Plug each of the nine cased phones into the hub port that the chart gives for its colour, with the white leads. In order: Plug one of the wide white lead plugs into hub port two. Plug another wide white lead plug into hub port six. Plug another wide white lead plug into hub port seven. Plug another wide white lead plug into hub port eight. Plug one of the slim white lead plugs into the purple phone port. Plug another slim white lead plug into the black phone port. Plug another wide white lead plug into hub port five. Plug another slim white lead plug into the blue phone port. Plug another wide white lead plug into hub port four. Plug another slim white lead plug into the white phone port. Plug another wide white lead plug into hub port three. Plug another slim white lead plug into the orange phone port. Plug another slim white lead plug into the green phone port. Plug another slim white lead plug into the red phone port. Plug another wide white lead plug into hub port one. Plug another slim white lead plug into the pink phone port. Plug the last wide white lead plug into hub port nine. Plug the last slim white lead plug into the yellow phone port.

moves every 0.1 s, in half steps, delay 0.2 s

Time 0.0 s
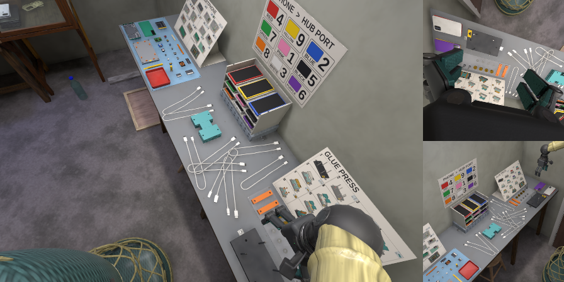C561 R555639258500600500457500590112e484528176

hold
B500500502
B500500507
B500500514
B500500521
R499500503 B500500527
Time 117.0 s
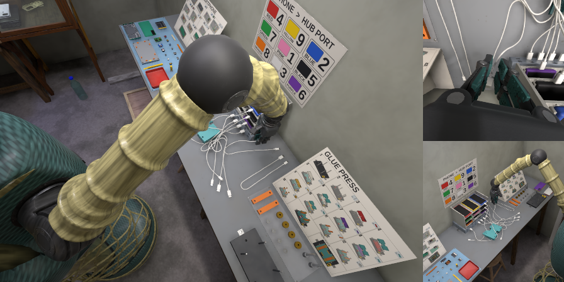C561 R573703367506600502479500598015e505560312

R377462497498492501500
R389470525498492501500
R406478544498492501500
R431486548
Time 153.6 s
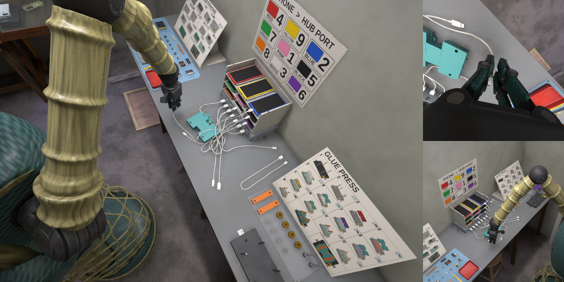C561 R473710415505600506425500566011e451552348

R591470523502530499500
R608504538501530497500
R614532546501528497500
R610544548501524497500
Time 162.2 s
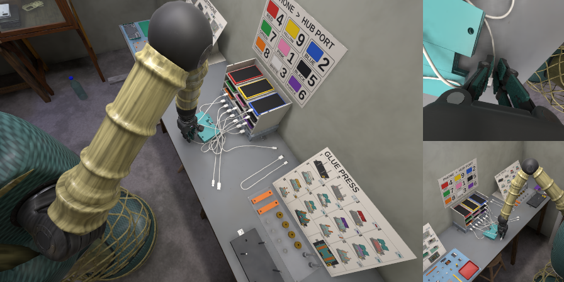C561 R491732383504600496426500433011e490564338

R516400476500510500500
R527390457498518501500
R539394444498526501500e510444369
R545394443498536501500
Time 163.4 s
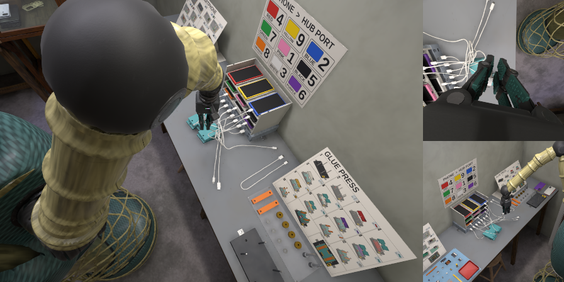C561 R509675368500600494400500499011e481537288

R509458566500568500500e457494562
R504482583500568500500e464504583
R500502590500560500500e470514592
R496514576500546500500e478518580
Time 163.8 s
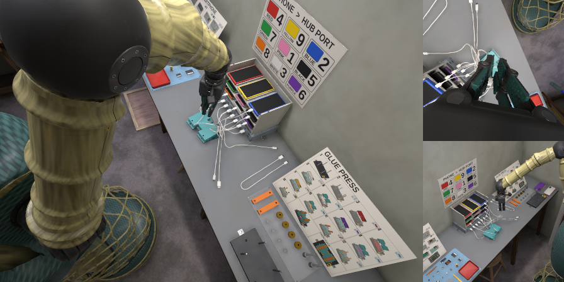C561 R511665380497600495410500543011e472534296

R495518563502536499500
R496524565502534499500
R494534577502536499500
R495550592500538500500
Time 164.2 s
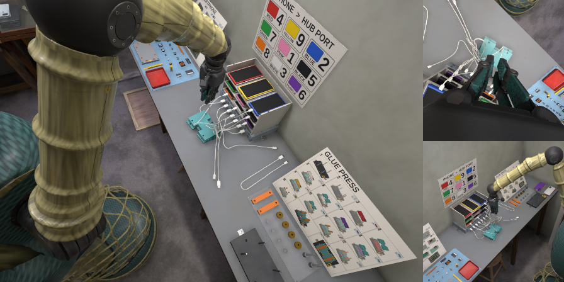C561 R511669396496600495430500571011e467537313

R497558597500538500500
R503558582502528499500
R507552560504516498500
R509546540
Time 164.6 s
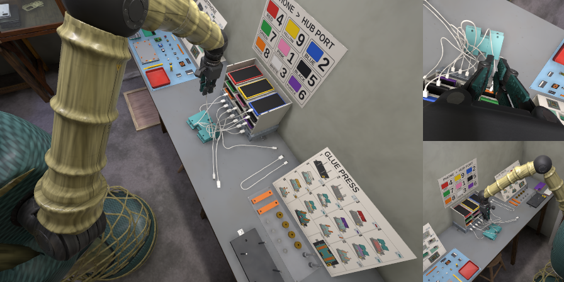C561 R510678413494600496450501586011e464547334

R514544533502502499500
R534550542
R554556553
R566546550
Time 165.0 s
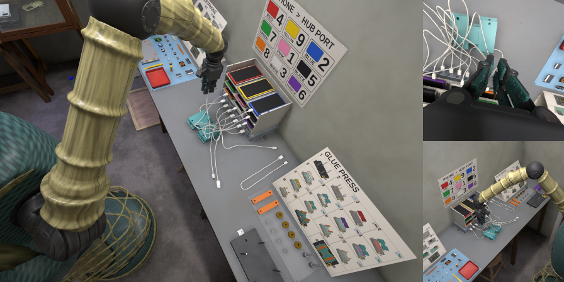C561 R513690425494600497456500590011e467556345

R565528539
R550510524
R531504515
R514502507
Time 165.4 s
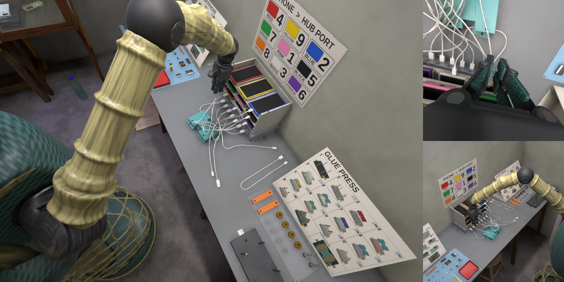C561 R526698435494600497456500590011e476569354

hold
hold
hold
hold
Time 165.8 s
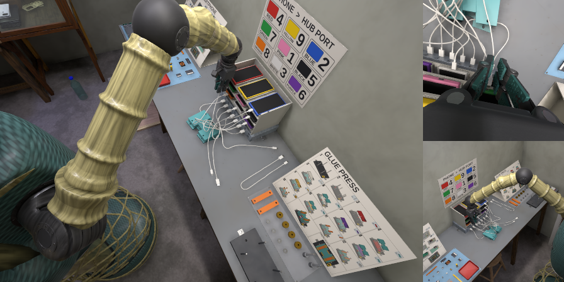C561 R529699436494600497456500590011e479572355

hold
hold
hold
hold
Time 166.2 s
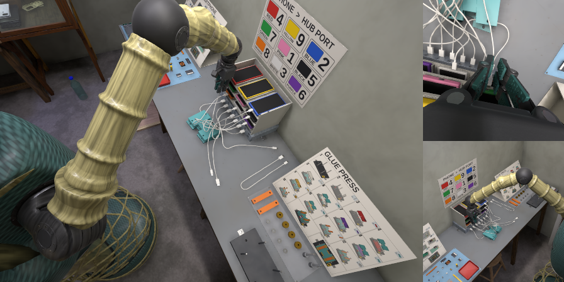C561 R529699436494600497456500590011e479571355

R501500502
R506500504
R507500506
R506500504
R506500504
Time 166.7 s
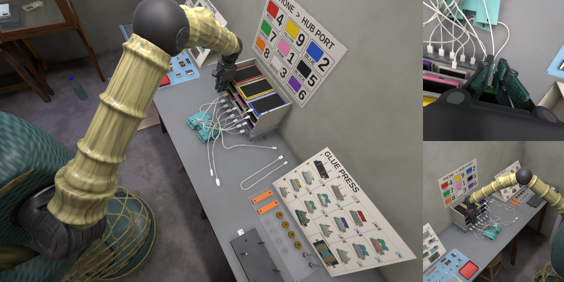C561 R530699436494600497456500590011e479572355

R506498504
R506498504
R508500503
R511500504
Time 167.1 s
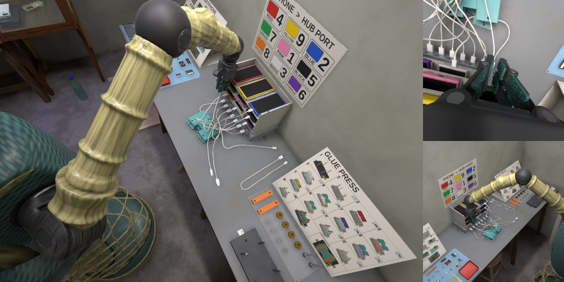C561 R531699437494600497456500590011e480573356

R513500505
R517500508
R518498507
R517498508
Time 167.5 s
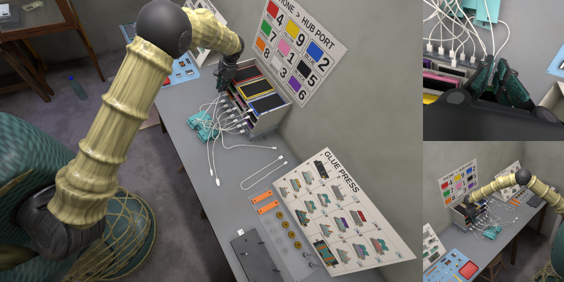C561 R531699437493600497456500590011e481574356

hold
hold
hold
hold
R511498504
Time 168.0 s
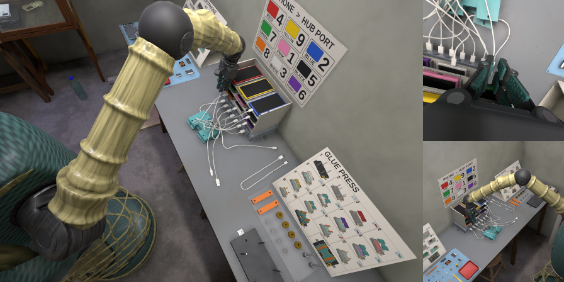C561 R532699438493600496456500590011e482575356

R510498502
R508498503
R506498504
R505496502
R507494501
hold
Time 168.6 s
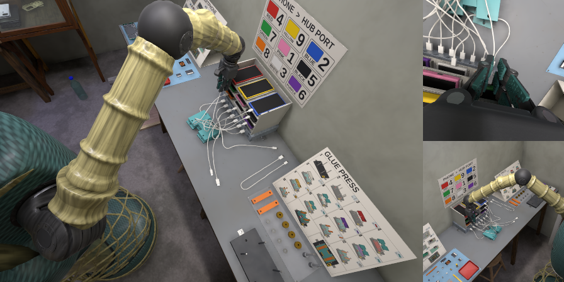C561 R532699438493600497456500590011e481574356

R506496499
R506498499
R506500499
R506500499
R505500502
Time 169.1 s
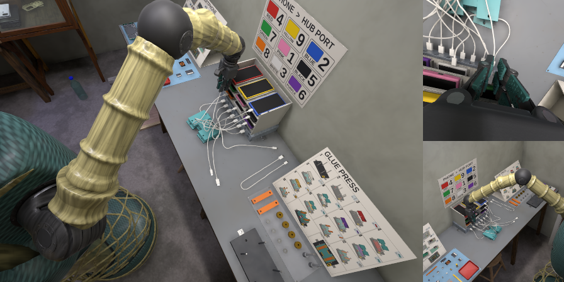C561 R532699438494600497456500590011e481574356

hold
R503502503
R504500505
R502500505
hold
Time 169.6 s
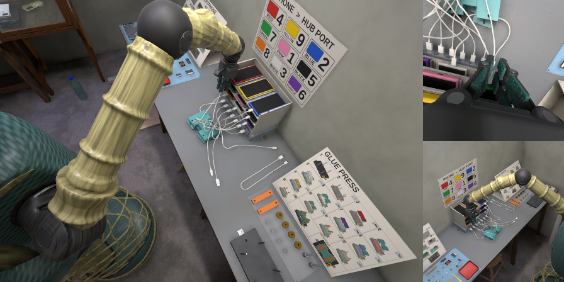C561 R532699438494600497456500590011e481574356

R502498505
R502496505
R504494505
R503492503
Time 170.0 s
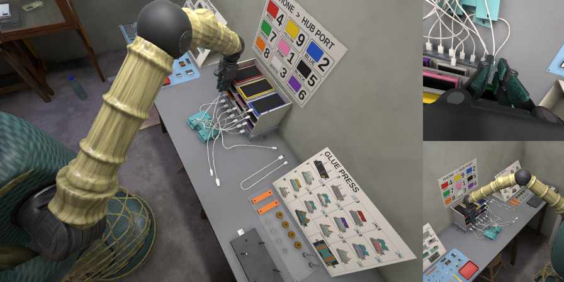C561 R532699438494600497456500590011e481574356

hold
R504494500
R506496499
R506496499
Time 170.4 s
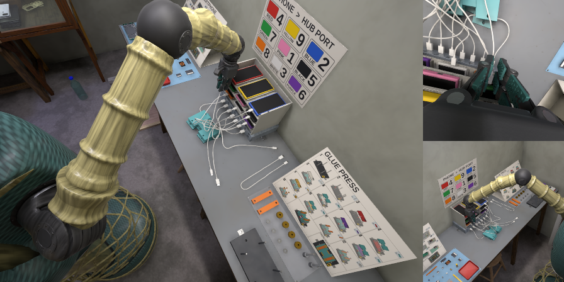C561 R531698438494600497456500590011e480574356

R505498498
R507498497
R507498497
R507500497
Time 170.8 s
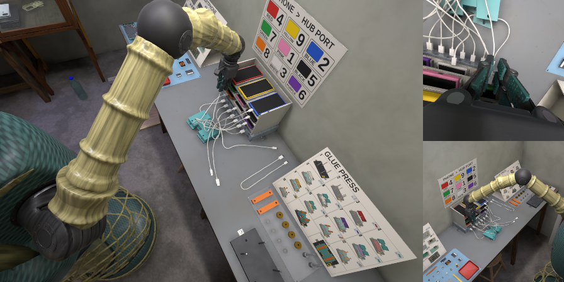C561 R532698438494600497456500590011e481574356

R506502499
R504502500
R505504502
R505506502
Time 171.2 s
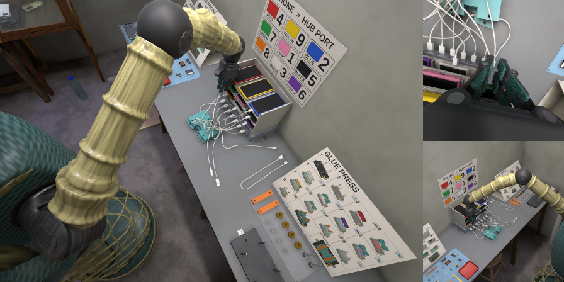C561 R532698437494600497456500590011e481574356

R505506502
R503502501
R503498501
hold
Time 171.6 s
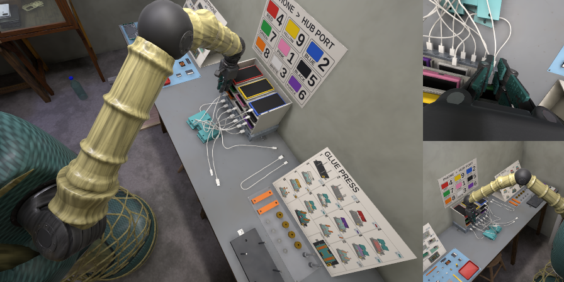C561 R532699437494600497456500590011e481574356

R503498503
R505498502
R506498504
hold
R508498503501500497500
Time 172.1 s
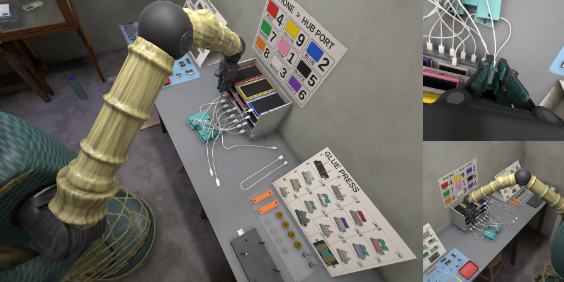C561 R532699437494600497456500590011e481574356

R508498503502500495500
R508498503502502495500
R509498505502502495500
R511498504502502495500
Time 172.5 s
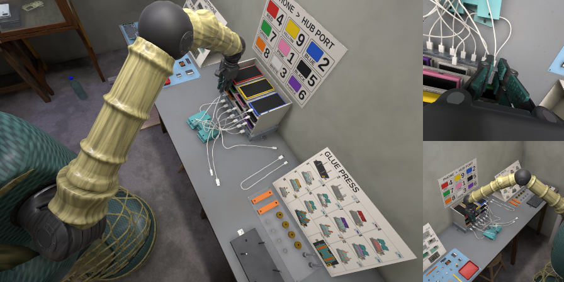C561 R533699438494600497456500590011e481574356

hold
R508496503
hold
R507496501
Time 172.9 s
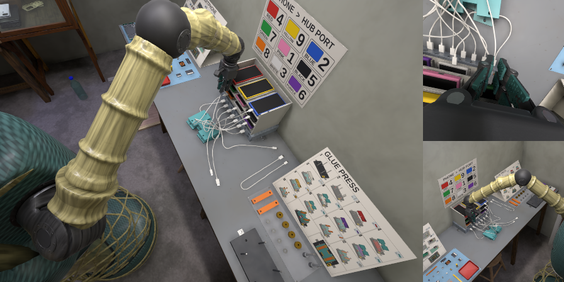C561 R533699438496600497457501590011e480574357

hold
R505498502
hold
hold
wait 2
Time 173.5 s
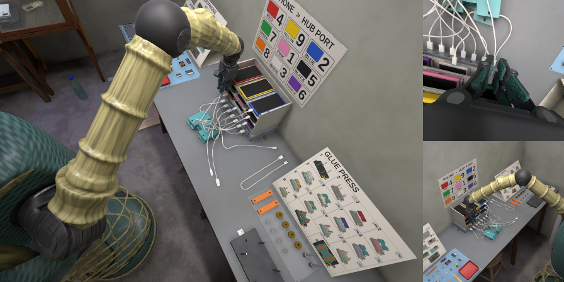C561 R533699438496600498457500590011e480574357

R504496500
hold
hold
R505498502
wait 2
R505496502
hold
R504494500
hold
R506498499
R505500498
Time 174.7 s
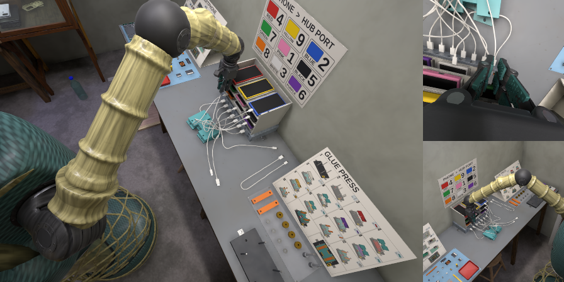C561 R533699438496600498457500590011e480574356

R506502499
hold
R504500500
R505502502
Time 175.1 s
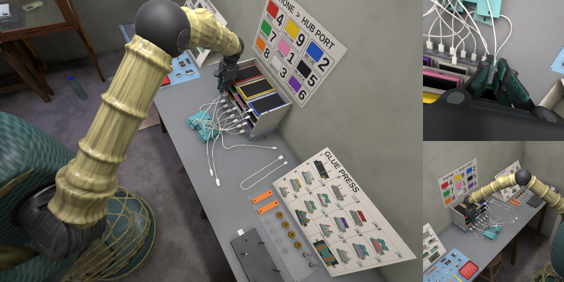C561 R533700438497600498457500590011e480574356

hold
R503500503
R502500505
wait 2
R504498505
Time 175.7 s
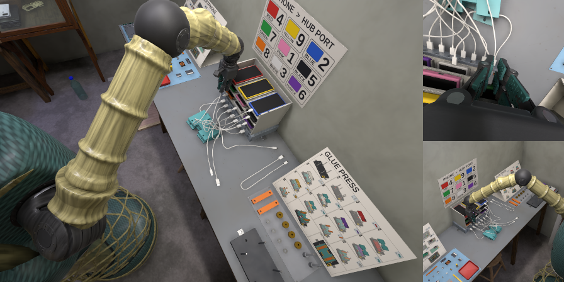C561 R533700438497600498458501591011e479574357

R502496505
R502494504
R503494503
R504494500
R504492500
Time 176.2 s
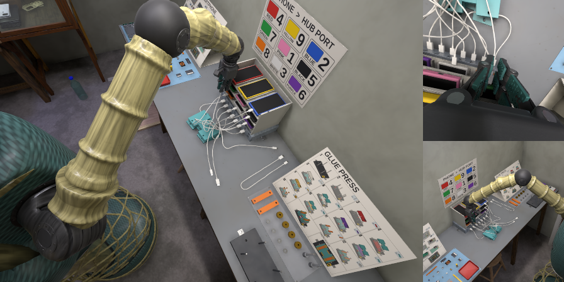C561 R532699438497600498458501591011e479574357

R506494499
R506498499
R505502498
R505502498
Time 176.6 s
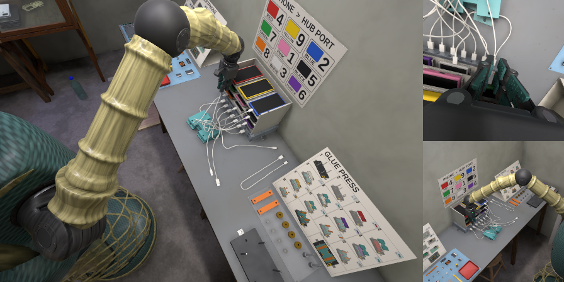C561 R533699438496600498457500590011e479573356

R507502497
R507500495
R508502494
hold
R507504497
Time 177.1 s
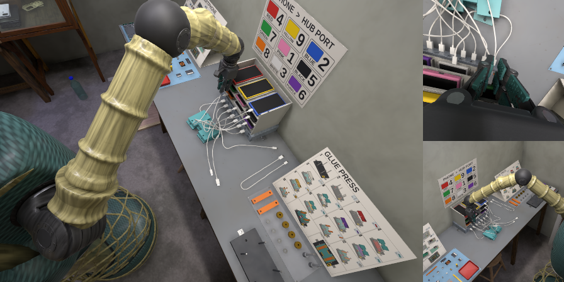C561 R533699438497600498457500590011e480573356

R510506493
hold
R507506497
R507504501500502500500
